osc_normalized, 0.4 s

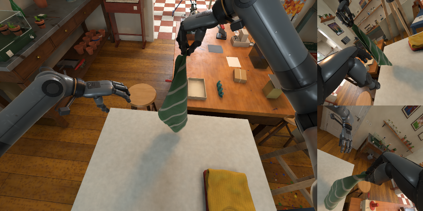R 590 -94 1285, 9 13 -99, 36 92 15, 0, tips 17 35 125, 24 52 125, 6 52 125, -13 48 121. L 489 164 1115, 11 -29 -95, -38 87 -31, 78, tips 17 1 124, 28 -93 124, 6 -94 125, -17 -94 121. Base. Head 0 52. Camera 126 0 1568, 62 0 -79, 0 -100 0

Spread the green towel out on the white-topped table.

[-0.103, -0.010, 0.007, -0.033, 0.027, 0.421, 1.00, 0.000, 0.000, 0.000, 0.000, 0.000, 0.000, 0.000, 0.000, 0.000, 0.000, 0.000, 0.000, 0.013, 0.033, -0.056, -0.061, -0.034, -0.096, -0.63, 0.000, 0.000, 0.000, 0.000, 0.000, 0.000, 0.000, 0.000, 0.000, 0.000, 0.000, 0.000, 0.000, 0.000, 0.000, 0.000, 0.000]
